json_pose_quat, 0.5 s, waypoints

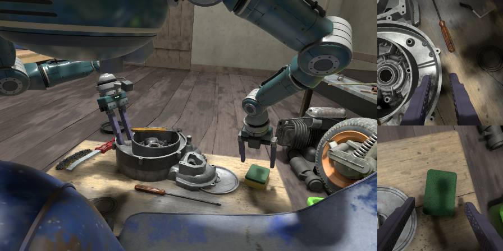R 293 -377 178, 33 -20 -92, -30 -95 10, 80. L 232 34 230, -11 -33 -94, -94 33 0, 30. Camera -401 -242 568, 91 12 -39, 16 -99 6
{"right": {"position": [0.293, -0.377, 0.178], "rotation": [0.077, 0.970, -0.143, 0.180], "gripper": 0.080}, "left": {"position": [0.232, 0.034, 0.230], "rotation": [0.142, 0.568, -0.804, 0.102], "gripper": 0.030}}

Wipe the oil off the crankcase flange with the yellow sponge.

{"right": {"position": [0.291, -0.375, 0.184], "rotation": [0.076, 0.970, -0.143, 0.179]}, "left": {"position": [0.234, 0.036, 0.237], "rotation": [0.143, 0.568, -0.804, 0.101]}}
